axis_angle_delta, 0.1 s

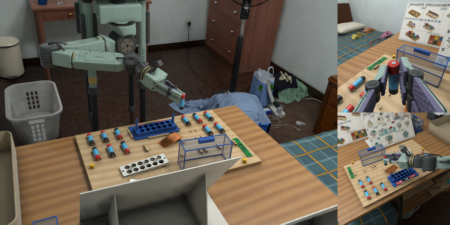R 741 101 189, 80 54 -26, 56 -83 0, 17. Base. Camera 1818 -360 833, -79 31 -53, 34 94 4

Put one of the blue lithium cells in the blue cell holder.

position: -0.1 -1.6 -0.7; rotation: 0.06 -0.07 1.00 12.1; gripper: 1.2
